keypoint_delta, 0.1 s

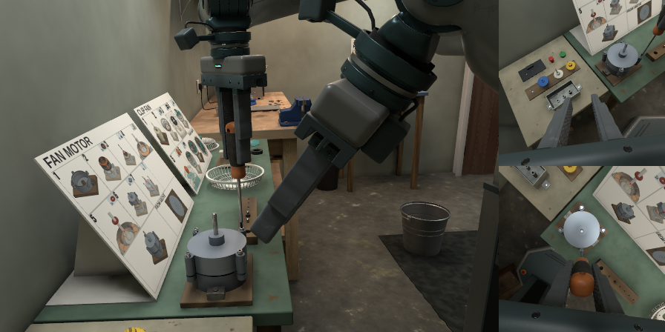R -32 174 623, 0 100 0, -59 -1 81, 32. L 17 173 358, -50 82 27, 47 0 88, 35. Base. Camera 403, -2 30 95, 100 5 0

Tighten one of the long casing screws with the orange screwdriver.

R500503501468499499532500499 L500500500 B500500500
